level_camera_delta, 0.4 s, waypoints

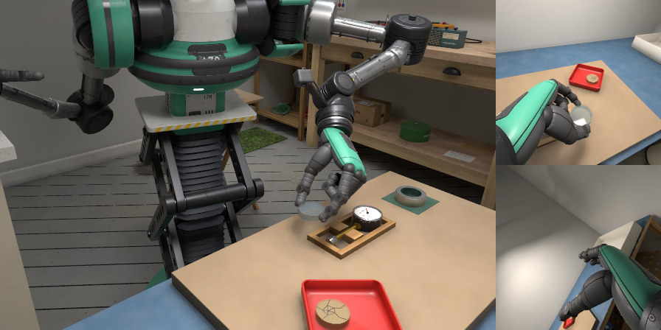R -361 149 616, 92 -10 -37, -37 -4 -93, 96, tips 15 -12 123, 21 106 124, 4 106 125, -13 107 122, -28 104 102. L 108 335 579, -51 78 -36, -58 -1 81, 24, tips 15 -20 124, 16 -73 125, 6 -45 63, -10 -42 57, -22 -42 52. Base. Camera 1248, 0 41 91, 100 -1 0

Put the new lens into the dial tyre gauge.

R500500500 L580505543501444500485t501485497i501514497m500500500r499500500l500500499 B500500500
